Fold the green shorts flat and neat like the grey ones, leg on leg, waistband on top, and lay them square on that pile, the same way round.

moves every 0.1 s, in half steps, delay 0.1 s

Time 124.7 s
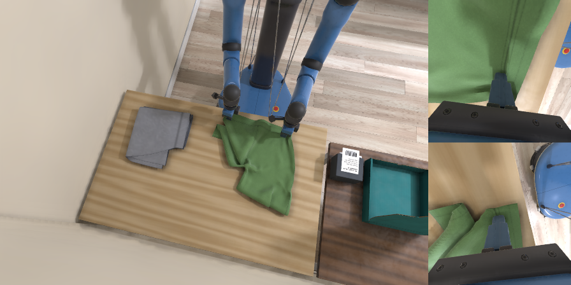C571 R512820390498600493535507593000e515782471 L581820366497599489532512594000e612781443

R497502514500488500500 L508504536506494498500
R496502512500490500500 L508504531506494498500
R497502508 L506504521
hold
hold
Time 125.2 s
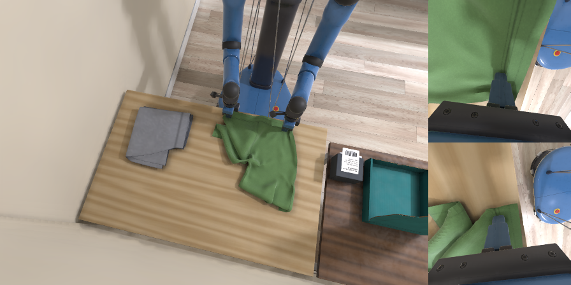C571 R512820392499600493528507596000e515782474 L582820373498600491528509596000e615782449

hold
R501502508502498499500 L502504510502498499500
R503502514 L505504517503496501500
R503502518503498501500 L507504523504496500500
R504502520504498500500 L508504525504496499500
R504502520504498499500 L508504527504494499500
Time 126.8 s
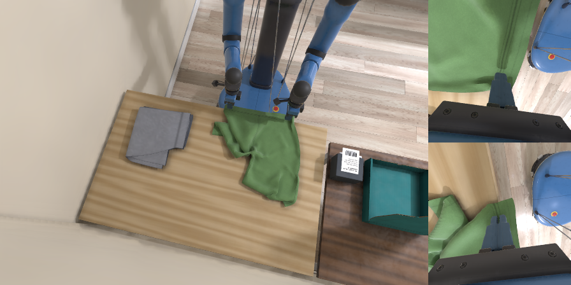C571 R514813403496599483523517596010e516783486 L586813386496598483519517597000e620783462

R501486519479500506512 L507486517478502504530
R503496518479500506500 L507496519480502504500
R504498520476500505510 L508498520478502504510
R503498525474500506500 L510498524474500506500
R503498529472500507510 L510498526471500507511
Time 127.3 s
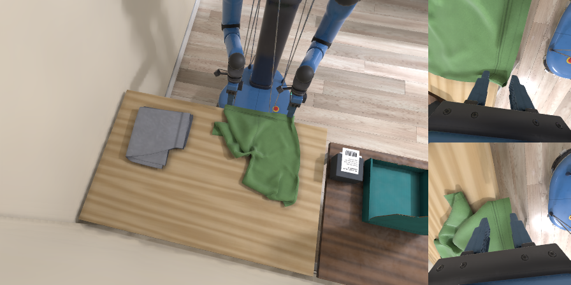C571 R514809409491592462521539590040e515782504 L588809392491592462520539590039e629782478

R505498528470500505500 L510498526470502505500
R504500526468500506506 L510500526470502505506
R502504527469500508500 L512504525469500508500
R502506527469500508506 L512506525469500508505
R504510526470500505500 L510510524468500506500
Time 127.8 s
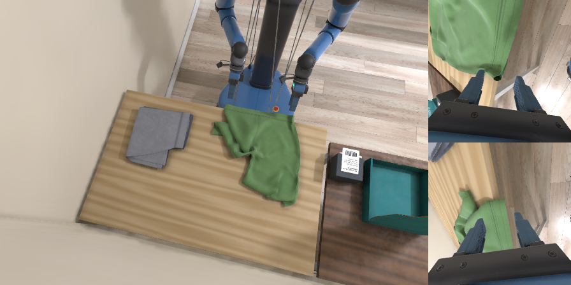C571 R515809417485576437517564575061e507773529 L591809399486577437517564575061e646773498

R503516525470500505505 L510516524470500505505
R502520523472500507500 L509520522472500507500
R504520520474500506503 L507520519474500506504
R503520518476500505500 L507520517476500505500
R501518514480500504500 L508518514481500505500
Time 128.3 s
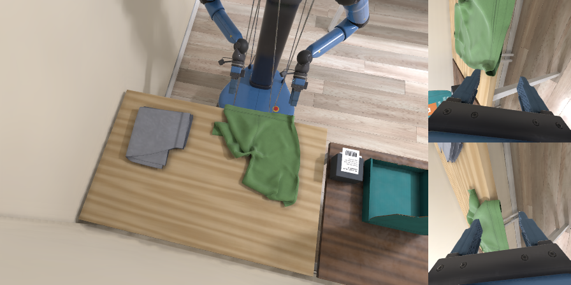C571 R516814423482556420512583555070e486763536 L594814405482556420513583555070e668763496

R501508508488500503500 L505508507489500504500
hold
hold
R498500501
L500500500
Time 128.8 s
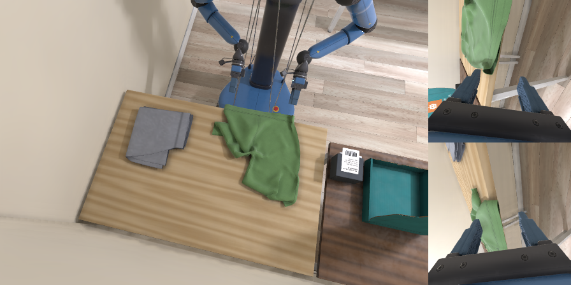C571 R517816425481550416511587549070e476762530 L595816407480550416511587549070e675761488

hold
hold
hold
hold
R502500499 L499500498
hold
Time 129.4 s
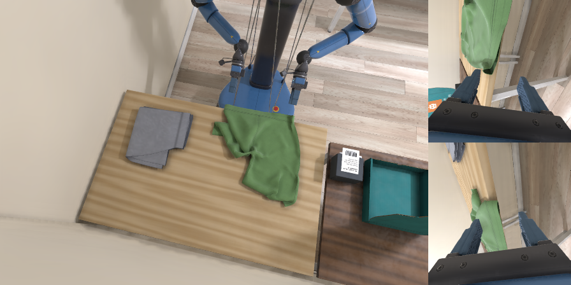C571 R516816425481550416511587549070e476762530 L595816407480550416511586549070e675761488

R499500498
hold
hold
R498506490 L494504490
R495512476 L485510478
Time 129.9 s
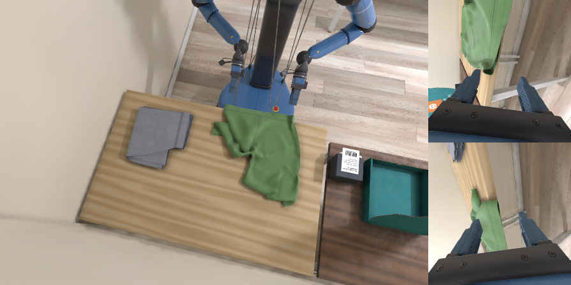C571 R516816424481550416511587549070e477762530 L594816407480550416511586549070e675761489

R493516471 L481512473
R492516469 L480514471
R492512464 L479512468
R492510462 L478508466
R492504464 L481504467
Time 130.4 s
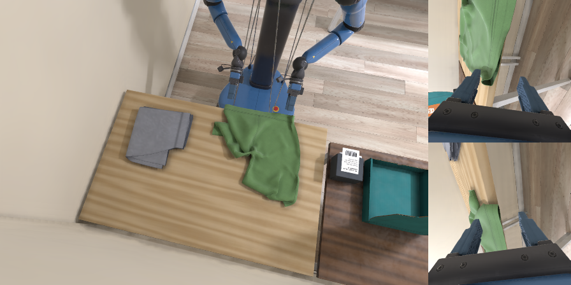C571 R515820416481550416511587549070e493767535 L589819399481550416511587549070e663767494

R491500467 L483504468
R492500469 L482502471
R493500471 L485500474
R494498474 L489500477
R496498478 L490500480
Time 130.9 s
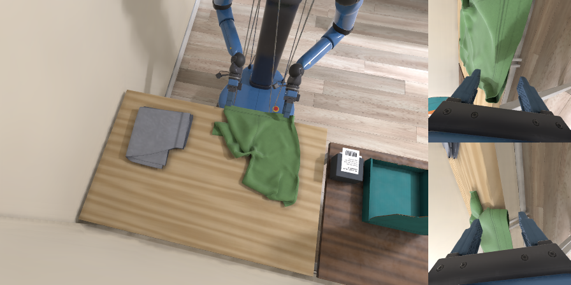C571 R512820407481550416511587549070e504771531 L584820390480550416511586549070e653772493

R497500488 L496500489
hold
hold
hold
R497504488 L496506489
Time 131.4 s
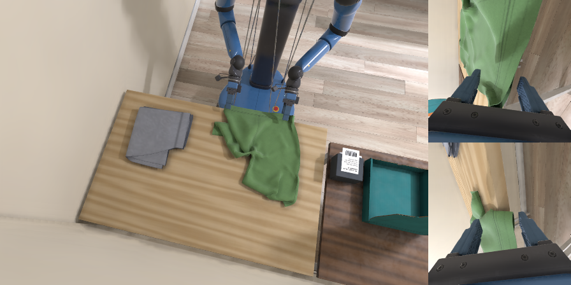C571 R512820404481550416511587549070e506773530 L583820388480550416511586549070e650773492

R496508478500500500496 L494508479500500500496
R497500482 L496500484
R498488494500500500488 L500488494500500500488
R501482502 L500482500
R501484504500500500478 L501482504500500500490
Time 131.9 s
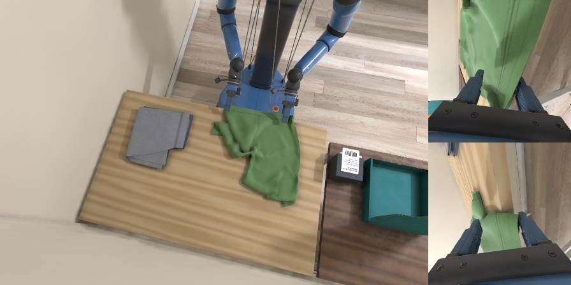C571 R511820401481550416511587549070e508774527 L582820384480550416511586549058e647775492

R501486504 L501486504
R500490504500500500466 L501490502500500500488
R501496504 L500496504
R501500504500500500465 L500498506498500501489
R500504506 L502504506
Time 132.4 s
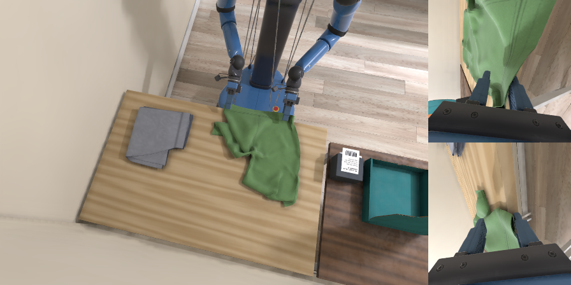C571 R511817402481550416511587549046e508773529 L583817385480550416511586549036e648774492

R500506506500500500485 L502508506500500500491
R502508506 L502508506
R501508504500500500493 L502508506500500500493
R501508504 L500508504
R501508504500500500497 L499508503500500500497
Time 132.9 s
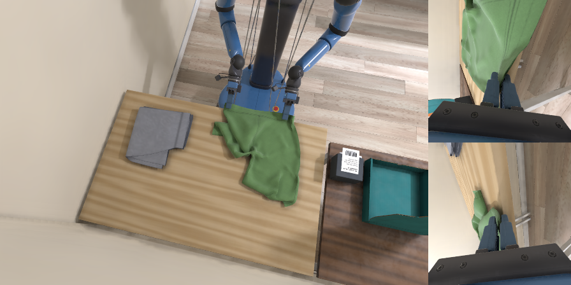C571 R512819403481550416511587549009e507773529 L583819387480550416511587549009e650774492

L501504502
R500502500500500500504
L500500500
R500500500500500500495
hold
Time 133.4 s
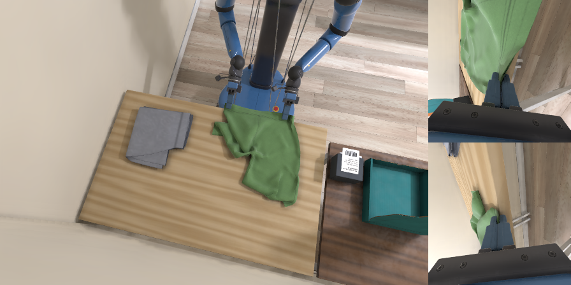C571 R512820404481550416511587549004e507773529 L583820387480550416511587549007e650774492

L500500500500500500505
hold
hold
hold
L500498500500500500497
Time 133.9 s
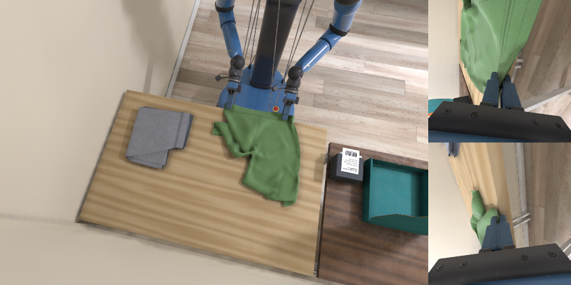C571 R512820404481550416511587549003e507773529 L583820387480550416511587549012e650774492

hold
L500500500500500500497
L500500500500500500497
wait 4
L504500500
L510500498
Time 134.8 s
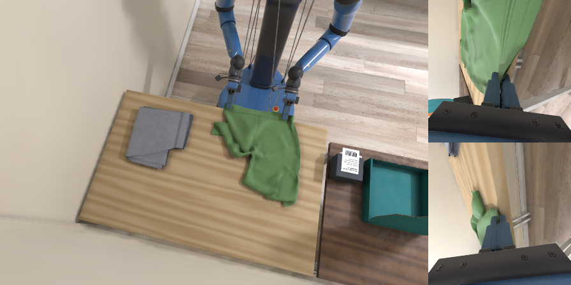C571 R512820404481550416511587549003e507773529 L583820387480550416511587549008e650774492

L514500497
L516498496
L516498496
L518500497
L520500496
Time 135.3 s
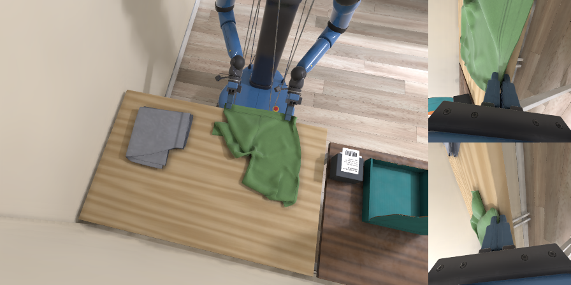C571 R512820404481550416511587549003e507773529 L587820386480550416511587549008e648773496

L520500496
L517500495
L516498496
L514498497
L512500497
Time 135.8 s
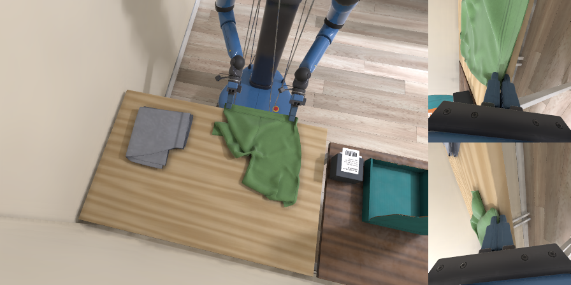C571 R512820404481550416511587549003e507773529 L592820385480550416511587549008e644772501

hold
hold
hold
L504500499
L509500496
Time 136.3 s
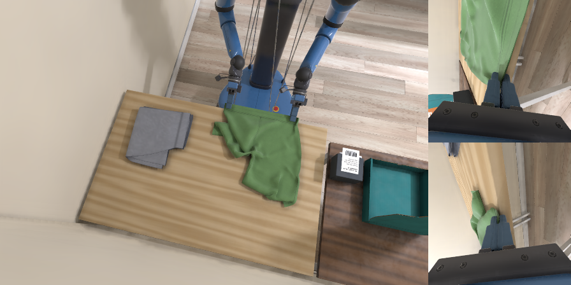C571 R512820404481550416511587549003e507773529 L593820385480550416511587549008e643771502

L511498496
L513498495
L514500497
L514500497
L511500496
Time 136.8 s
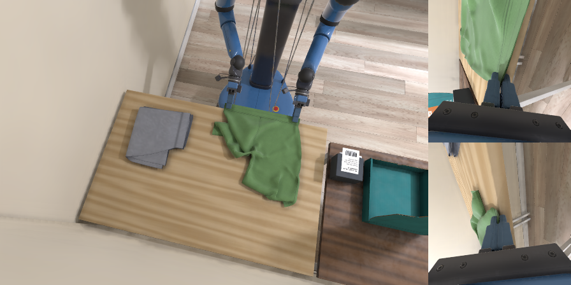C571 R512820404481550416511587549003e507773529 L596820384480550416511587549008e639771505

L509498496
L506498498
hold
hold
L502500499500500500495
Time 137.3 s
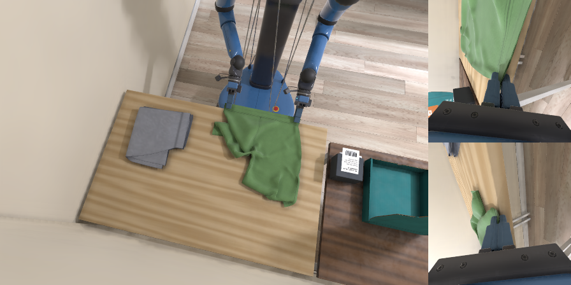C571 R512820404481550416511587549003e507773529 L598820383480550416511587549008e637771506

hold
L500500500
hold
hold
hold
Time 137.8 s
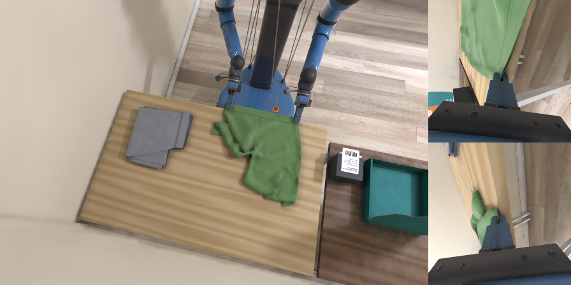C571 R512820404481550416511587549003e507773529 L598820383480550416511587549003e636771506

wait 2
R496486491 L497486488
R494472479 L496474478
R493468471 L492466469
R493466466 L492466469
R493462466 L494462468
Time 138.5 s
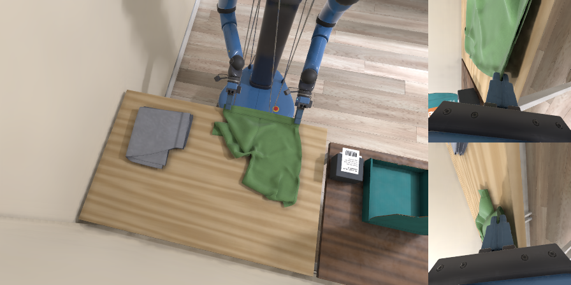C571 R511815399481550416511587549003e509774527 L597814379480550416511587549003e635773503

R492458464 L493460466
R491458465 L492458464
R489456461 L492456462
R490452459 L490452459
R489450457 L489452457
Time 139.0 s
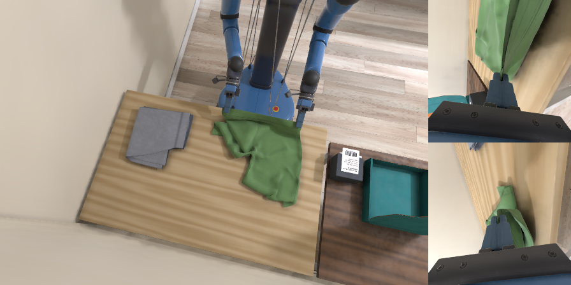C571 R508803389481550416511587549003e513778519 L595803369480550416511587549003e631777495

R489448455 L489448457
R489446455 L489446455
R488444453 L488444453
R487442451 L487442451
R488440449 L488440449
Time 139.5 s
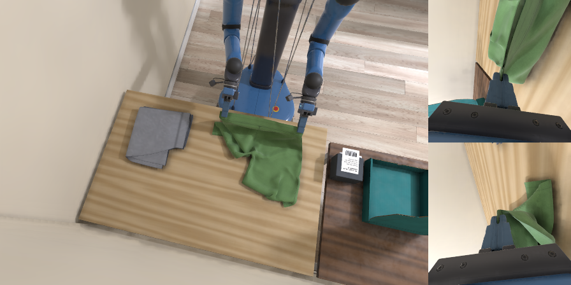C571 R505788376481550416511587549003e515782504 L591788356480550416511587549003e626782480

R487436445498502501500 L488436447497500499500
R484434444 L487432445
R484432444498500501500 L486432443498500501500
R485430441498500501500 L485430441
R485428439 L483428440498500501500
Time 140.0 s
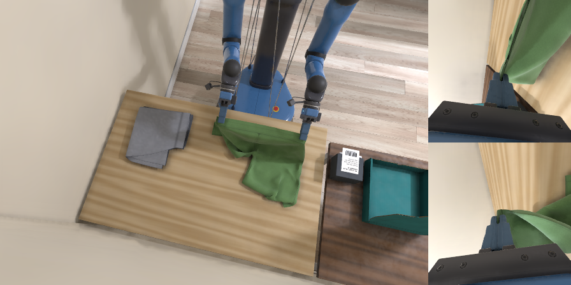C571 R501770360480549415511587548003e515783481 L587770341480549415511587548003e619783458

R483426440497500499500 L483426440
R483426440496500500500 L485426439498500501500
R485426439 L485426439
R485426439498500501500 L485426439496500500500
R485424441496500501500 L485424439
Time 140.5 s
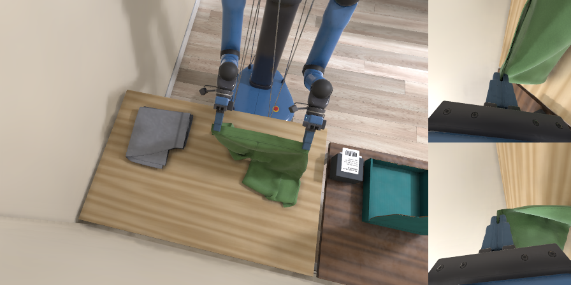C571 R497750343480547414511588546003e513777455 L583750324480548414511588547003e612778432

R484422442 L485422441496500501500
R484420442496500501500 L485420441496500501500
R484420442496500501500 L485418441494500500500
R484420444496500501500 L484418444
R486420443494500500500 L484420444496498501500
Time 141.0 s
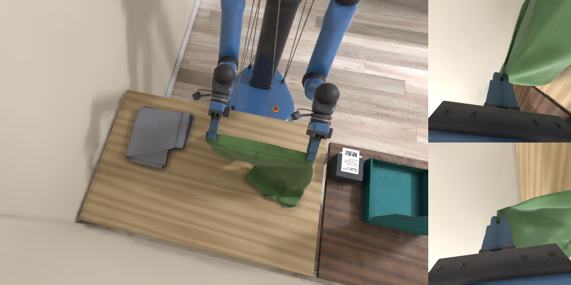C571 R492729326480545413510589544003e510764432 L579728307480545413510589543003e605764410

R486424443 L484426444496500501500
R484430444496500501500 L487432445494500502500
R484436444496500501500 L487436445
R487444445494500500500 L486444443496500500500
R487452445 L487452445494500500500
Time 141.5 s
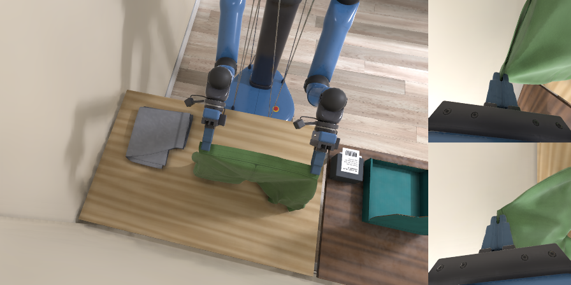C571 R488710310480542412509591541003e507747415 L574709290480542412509591541003e601747393

R487458445496500501500 L488458447
R488460447494500502500 L488460447496500501500
R488464449 L488464447496500501500
R487468449496500500500 L488468449494500500500
R487468449496500500500 L489470451
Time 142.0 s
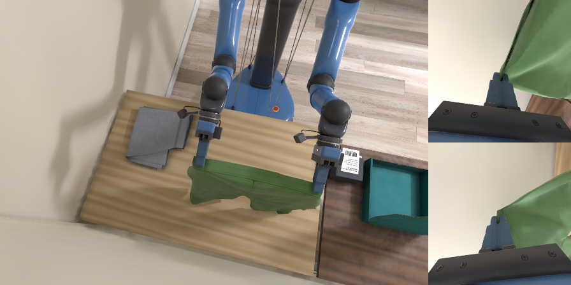C571 R484699294480539410508592538003e505732406 L570699275480539410509592538003e598732384

R489472451496502501500 L490472452496500501500
R491474454496502501500 L490474452496500501500
R491478456496500501500 L491478454496500501500
R491480456496500500500 L491480456496500501500
R492484458496500500500 L492484458496500500500
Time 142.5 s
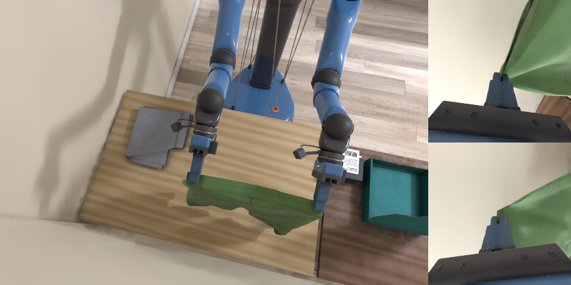C571 R481692281479537410508593536003e503716400 L567692261479537409508593536003e597717378

R491486461496500501500 L493486460496500500500
R492488462496500501500 L494488462
R493490466 L494492468496500501500
R495494483 L497496482
hold
